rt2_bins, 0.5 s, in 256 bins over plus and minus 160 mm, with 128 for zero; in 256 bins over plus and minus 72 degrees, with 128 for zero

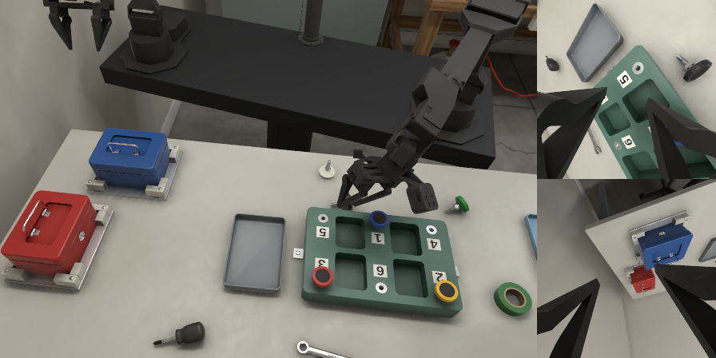R 395 -413 234, 53 13 -84, -16 99 6, 66. L 550 254 119, 31 -39 -87, -65 58 -49, 48. Camera 1025 223 748, -60 -18 -78, -31 95 2

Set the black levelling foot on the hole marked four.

0 128 128 128 128 128 128 0 80 134 111 135 165 190 71
